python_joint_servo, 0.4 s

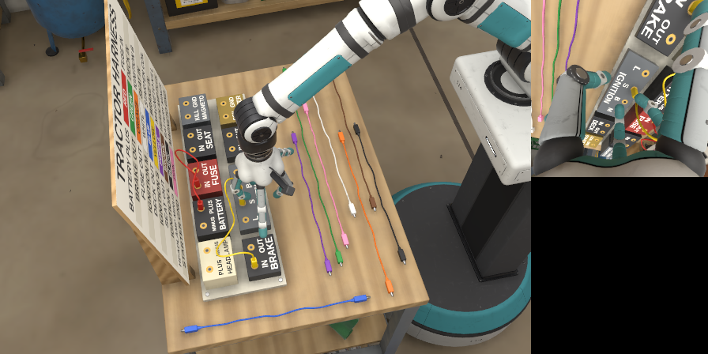R joints -8 42 85 0 53 35, 670 87 108, 0 0 -100, 89 -45 0, 52, tips 0 -34 147, 113 -37 129, 20 28 147, -20 27 147, -112 -36 130. Torso joints 745. Base. Camera 731 747 1171, -6 -55 -84, -98 18 -5
arm.servo_j([-0.139, 0.729, 1.479, 0.004, 0.928, 0.604])
arm.gripper.move(0.052)
arm.move_thumb(0.000, -0.034, 0.147)
arm.move_index(0.113, -0.037, 0.129)
arm.move_middle(0.020, 0.028, 0.147)
arm.move_ring(-0.020, 0.027, 0.147)
arm.move_little(-0.112, -0.036, 0.130)
torso.move(0.745)
base.move(0.000, 0.000, 0.000)

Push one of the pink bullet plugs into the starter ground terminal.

arm.servo_j([-0.119, 0.676, 1.466, 0.136, 1.107, 0.750])
arm.gripper.move(0.036)
arm.move_thumb(0.000, -0.022, 0.144)
arm.move_index(0.112, -0.037, 0.130)
arm.move_middle(0.013, 0.018, 0.144)
arm.move_ring(-0.013, 0.018, 0.144)
arm.move_little(-0.111, -0.036, 0.130)
